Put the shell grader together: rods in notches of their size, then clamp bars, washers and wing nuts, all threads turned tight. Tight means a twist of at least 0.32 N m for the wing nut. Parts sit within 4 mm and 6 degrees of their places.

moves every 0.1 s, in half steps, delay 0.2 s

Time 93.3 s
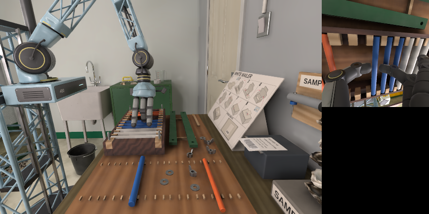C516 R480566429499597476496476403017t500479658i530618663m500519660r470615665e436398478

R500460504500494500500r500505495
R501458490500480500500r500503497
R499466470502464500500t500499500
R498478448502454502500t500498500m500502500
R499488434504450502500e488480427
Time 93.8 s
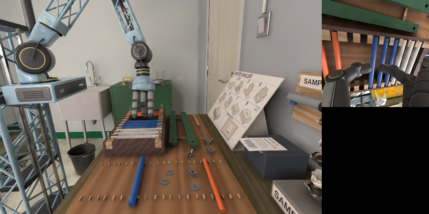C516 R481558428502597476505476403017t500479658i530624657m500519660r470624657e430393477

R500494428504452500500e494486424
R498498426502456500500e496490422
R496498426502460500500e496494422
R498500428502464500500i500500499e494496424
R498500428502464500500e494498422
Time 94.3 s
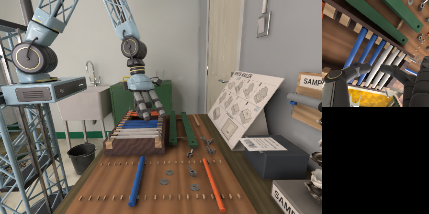C516 R481556411510598480545478413021t500477658i530624657m500521660r470624657e427388459

R500500426502464502500i500501499e494502420
R500502424502466502500i500503497e492504420
R500504424502466500500i500503497e492506422
R497504420502464500500i500505496e492508422
R499504416502462502500e492512420
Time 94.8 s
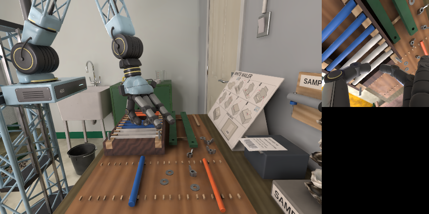C516 R481556392514598486570480431021t500477658i530621660m500521660r470624657e426388439

R499508412502460502500e494518422
R498512410502458502500i500503497e498522424
R498514408502454502500e502526425
R500516405500452502500e500530422
R500522403500450500500i500503497e495534414
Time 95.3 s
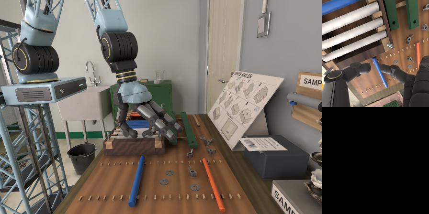C516 R481558370516598492590483459021t500477658i530623659m500521660r470624657e425392419

R498526408500454502500e493538412
R499524432500468502500e495532430
R500516458500482500500e496522458
R500506482
hold
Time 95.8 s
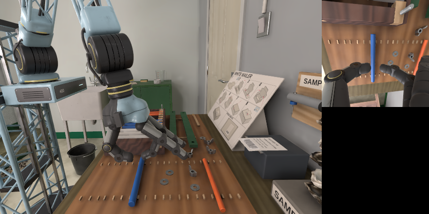C516 R481564349515599499599485494021t500477658i530622659m500521660r470624657e425401399

hold
R500500502500500500500
R500502502
R500516500
R498530500
R498546500
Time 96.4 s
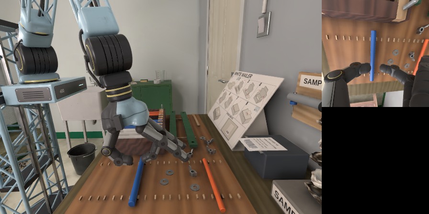C516 R481565348515599499599485496021t500477658i530622659m500521660r470624657e425402397

R500550500
R500540500
R500522500
R498508500
R500502500
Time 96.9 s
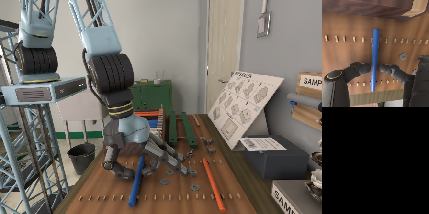C516 R481575347515599499599485496021t500477658i530622659m500521660r470624657e429408392

hold
R500500500t500502500i500503497m500498500
Rt500505500m500495500
Rm500495500
Rt500504500i500503497m500495500
Rt500503500m500495500
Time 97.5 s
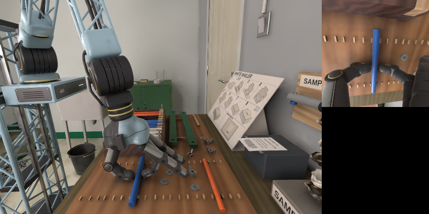C516 R481576348515599499599485496017t500478658i530622660m500519660r470624657e429409391

Rt500503500m500495500
Rt500499499m500499499
Rt500501498i500501499m500496497r500496504
Ri500497503r500493506
Rt500503499i500494504m500495498r500493506
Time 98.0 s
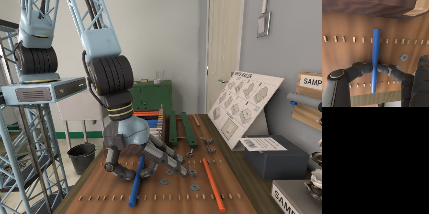C516 R481576348515599499599485496010t500481658i530621660m500514661r470624657e429409391

Rt500503499i500494504r500492506
Ri500494505r500492506
Ri500492505r500492506
R500498500t500503499i500492505r500492505
R500492500i500495503
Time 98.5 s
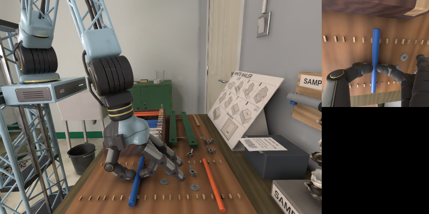C516 R481576348515599499599485496008t500482658i530613667m500513660r470613666e429409391

R500482502i500494503m500495498r500496502
R501458510500508500500r500495502
R500434520500518500500i500495502r500495503
R498414536500532500500
R497406551500542500500
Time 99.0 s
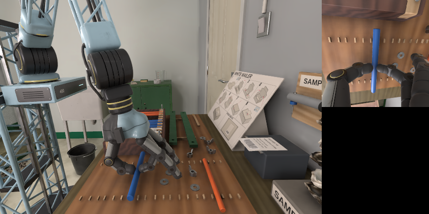C516 R481570349515599498598484492008t500482658i530602673m500513660r470603672e428406393

R497416565500546500500
R498436577500546500500e479448591
R499452581500546500500e474456575
R499466585500544502500e477464567
R498478591500542502500e483472564
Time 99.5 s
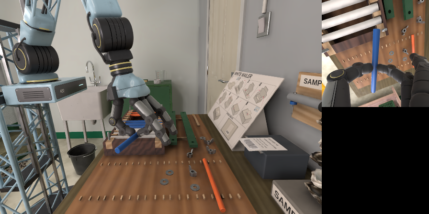C516 R480550364515599493589483457008t500482658i530600673m500513660r470601674e422391416

R498488593500542500500e488478562
R498496593500542500500e492484559
R496504595500540500500e500490554
R498510595500540500500e504494554
R498514593500540502500e509498551
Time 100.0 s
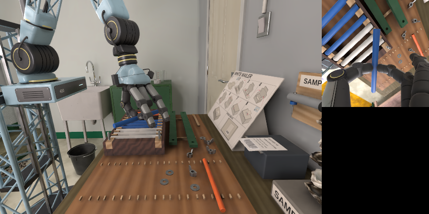C516 R479546387512598488566483427008t500482658i530600673m500513660r470601674e418384432

R498518591500540502500e513504549
R498522591500540500500e515504549
R498524591500540500500e519508548
R498526591500542500500e521510546
R500528591500544500500e523514548
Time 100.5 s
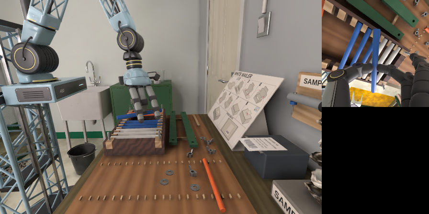C516 R478551410507598484537483409008t500482658i530600673m500513660r470601674e420384446

R498528591500544500500e524516560
R497526587500542500500e525518566
R497520569500530500500e518514554
R499514544500518500500e510510533
R500506520
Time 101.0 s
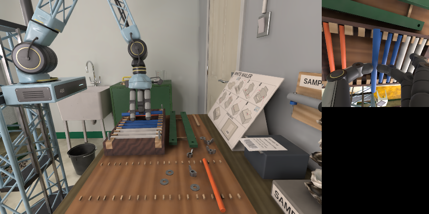C516 R477558433501598482501482402008t500482658i530600673m500513660r470601674e425387461

hold
R500500500
hold
hold
R500508500498500500500
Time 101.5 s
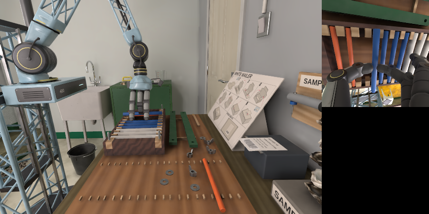C516 R477559437500598482496483402008t500482658i530600673m500513660r470601674e427389466

R500516500496502500500
R500526502494502503500
R500528500m500496499r500499500
R500524500498500500500t500501500m500499500r500499500
R500518500t500499500m500501500r500501500
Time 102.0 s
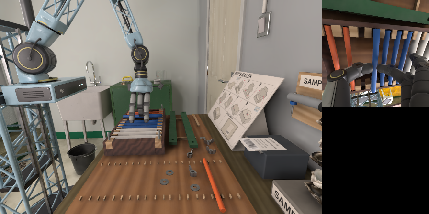C516 R477563437499598480495480402008t500482658i530600673m500513660r470601674e430391469

Rr500501500
Rt500498500m500502500
Rm500502500
Rt500496500m500503500
Rm500503500
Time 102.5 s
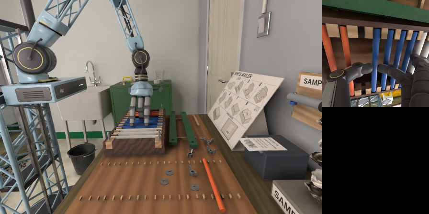C516 R477566437499598479495479402010t500481658i530600673m500514660r470601674e433394470

Rt500498500m500503500
hold
R500494502t500499500
R500486502t500498500
R506470495500510500500t500499500i500503499r500503498
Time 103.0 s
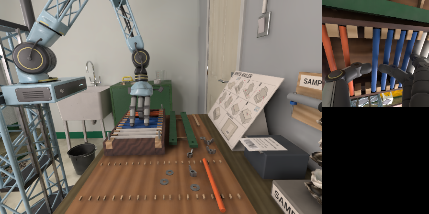C516 R477566437499598480495480402016t500479658i530600673m500518660r470601674e433394470

R514454482500522500500t500501500i500512493r500513492
R530448457500540500500i500515491r500515490
R543452427500556500500i500515490r500514490
R556468402502562500500i500512491r500512491
R560482385502560500500i500509493
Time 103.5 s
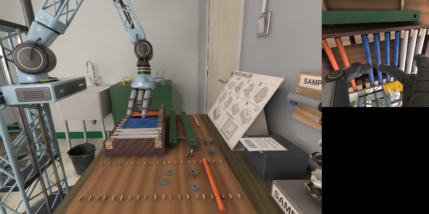C516 R481556432495598480476480405016t500479658i530613666m500518660r470614666e428390469

R561496377502554500500r500505495e558540442
R561502375500550498500i500503497r500503498e560546439
R561508375500548498500e562554437
R561512375500546498500e562560437
R561518375500544498500e561566435
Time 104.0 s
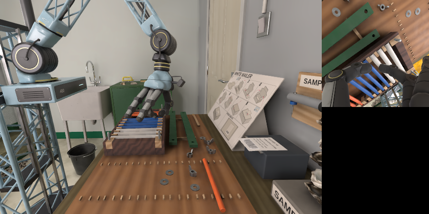C516 R497553402487598486433481429016t500479658i530624658m500518660r470624658e440398456

R559520377500544498500e559570431
R557522377500544498500e557576428
R557522375500546498500e552582424
R557524375498548498500e548590420
R557526377498552496500e541596417
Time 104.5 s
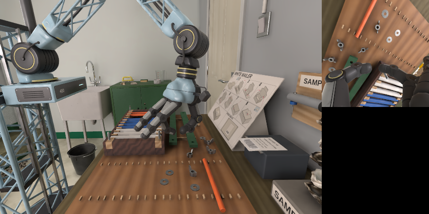C516 R512558371483598493410482461016t500479658i530624657m500518660r470625657e456416439

R554526386500548496500
R549522396500542496500
R536516424500528496500
R523510451498516498500
R512502479498506498500
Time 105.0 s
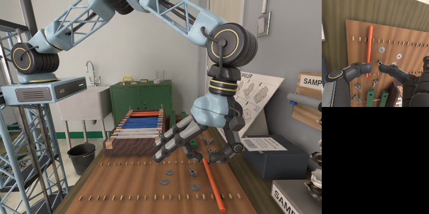C516 R526563342482598500402482501016t500479658i530624657m500518660r470625657e467441418

R505500493
hold
hold
R500514500
R500532500
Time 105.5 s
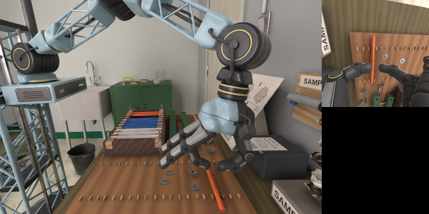C516 R529564338483599500402483505016t500479658i530624657m500518660r470625657e468447413

R500548500
R500550500
R500540500
R500524500
R500510500
